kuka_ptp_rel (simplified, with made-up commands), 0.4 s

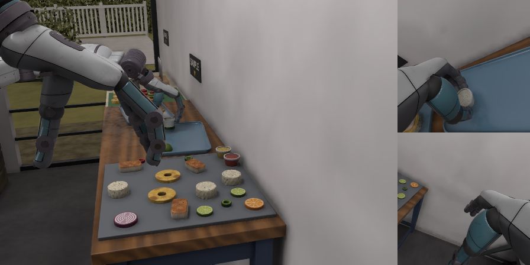R joints 115 73 -45 128 81 -98 49, 582 -329 312, 1 0 -100, 100 0 1, 119, tips 21 -14 152, 30 130 154, 6 130 155. L joints 92 89 -60 106 66 -61 42, 674 620 64, -1 0 -100, -94 -34 1, 43, tips 23 -26 153, 33 -89 154, 9 -90 154. Torso joints 368. Camera 679 -805 496, 7 94 -33, 100 -9 -3

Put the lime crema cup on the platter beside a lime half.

R: PTP_REL {A1 -0.02, A2 -0.03, A3 -0.03, A4 -0.05, A5 -0.04, A6 0.01, A7 -0.02}
L: PTP_REL {A1 -0.61, A2 -0.08, A3 -0.40, A4 -0.12, A5 -0.51, A6 0.87, A7 0.40}
L: GRIP(28.2)
